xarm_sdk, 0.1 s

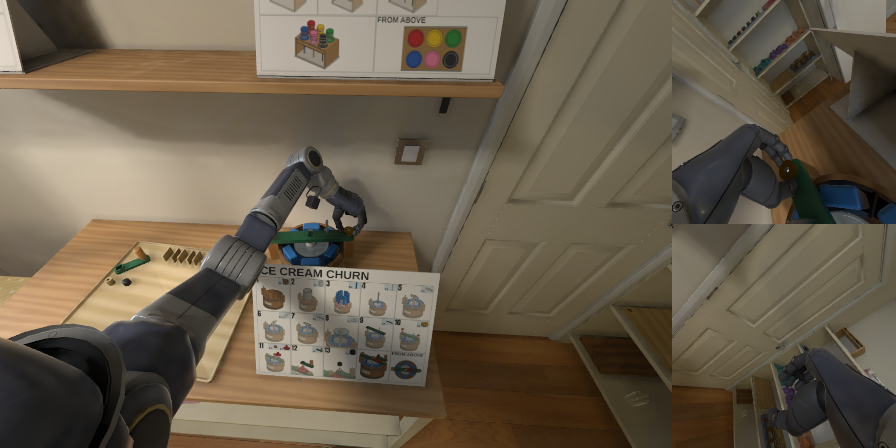R 353 -400 1278, 26 -33 -91, 89 -29 36, 41, tips 15 19 125, 21 75 126, 4 74 125, -12 74 122, -27 77 110. L 652 138 1047, 1 0 -100, -23 97 0, 21, tips 14 -27 124, 23 -64 126, 6 -63 126, -10 -43 56, -22 -41 51. Base. Camera 114 22 1598, 69 20 -69, 28 -96 0
right.set_servo_cartesian([352.7, -399.6, 1278.2, 158.4, 12.3, 66.9])
right.set_gripper_position(359)
right.move_thumb(15.0, 18.9, 124.7)
right.move_index(20.6, 74.6, 125.8)
right.move_middle(4.3, 74.2, 125.5)
right.move_ring(-12.5, 74.4, 121.8)
right.move_little(-27.4, 76.5, 109.6)
left.set_servo_cartesian([651.9, 137.5, 1046.9, -180.0, 0.4, -166.7])
left.set_gripper_position(189)
left.move_thumb(13.8, -27.4, 124.1)
left.move_index(23.2, -64.4, 125.7)
left.move_middle(5.6, -63.1, 125.6)
left.move_ring(-10.4, -42.5, 56.0)
left.move_little(-21.8, -41.4, 51.3)
base.move(0.0, 0.0, 0.0)

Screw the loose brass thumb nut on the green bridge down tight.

right.set_servo_cartesian([352.4, -399.8, 1278.1, 158.3, 12.4, 67.0])
right.set_gripper_position(362)
right.move_thumb(15.1, 18.2, 124.5)
right.move_index(20.2, 74.4, 125.8)
right.move_middle(4.3, 74.1, 125.5)
right.move_ring(-12.5, 74.6, 121.9)
right.move_little(-27.5, 76.7, 109.6)
left.set_servo_cartesian([649.8, 137.1, 1047.0, -180.3, -0.2, -165.9])
left.set_gripper_position(68)
left.move_thumb(14.3, -28.4, 123.6)
left.move_index(23.3, -63.9, 125.2)
left.move_middle(5.6, -63.1, 124.5)
left.move_ring(-9.3, -42.5, 56.1)
left.move_little(-21.1, -40.6, 52.1)
base.move(0.0, 0.1, 0.0)
